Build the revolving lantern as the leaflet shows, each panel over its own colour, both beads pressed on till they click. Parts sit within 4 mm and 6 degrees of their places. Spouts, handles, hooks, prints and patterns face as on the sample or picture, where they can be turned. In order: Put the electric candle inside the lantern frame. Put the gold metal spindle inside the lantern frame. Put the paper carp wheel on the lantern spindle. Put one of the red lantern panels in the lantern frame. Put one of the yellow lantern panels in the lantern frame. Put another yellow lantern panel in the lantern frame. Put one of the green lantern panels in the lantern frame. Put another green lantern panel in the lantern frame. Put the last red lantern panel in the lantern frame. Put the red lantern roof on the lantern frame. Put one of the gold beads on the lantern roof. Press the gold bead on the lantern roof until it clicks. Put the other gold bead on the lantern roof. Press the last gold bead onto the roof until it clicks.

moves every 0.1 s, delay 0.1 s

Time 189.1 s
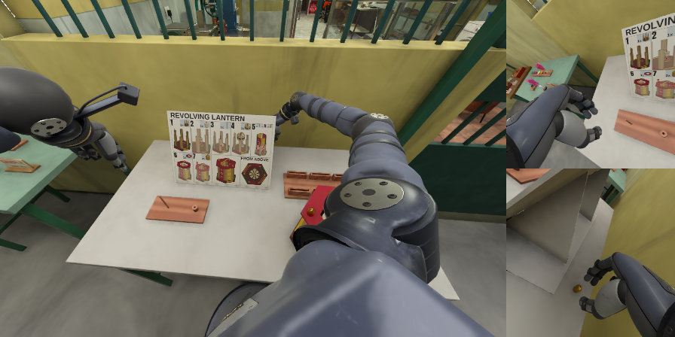C548 R524631415500600500401500512028t515526624i524568626m507568625r490540566l479540559e583569346 L425574323500600500565500424021t515471625i523436626m507435626r490459566l478461559e390530241

hold
hold
hold
R498506501
R496512501
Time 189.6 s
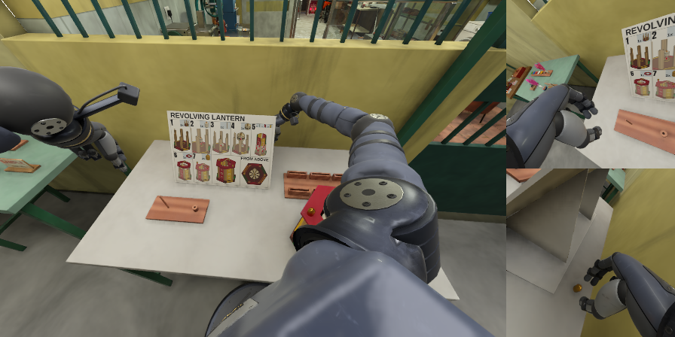C548 R524632415500600500401500513028t515526624i524568626m507568625r490540566l479540559e583569346 L425574323500600500565500424021t515471625i523436626m507435626r490459566l478461559e390530241

R494517501
R494518502
R495516502501500500500
R495514501
